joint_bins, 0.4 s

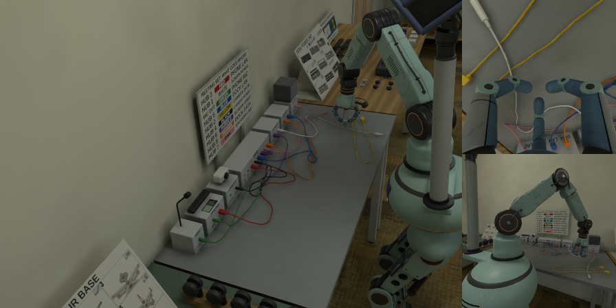R joints 46 41 101 11 36 -96, 342 -364 873, 1 5 -100, 75 66 4, 25, tips 0 -20 133, 18 10 133, -17 10 133. Torso joints 303. Base. Camera -65 1486 1977, 40 -73 -55, -90 -42 -9

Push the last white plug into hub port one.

135 134 123 96 140 57 44 128 128 128 128 128 128 128 128 128 128 128 128 128
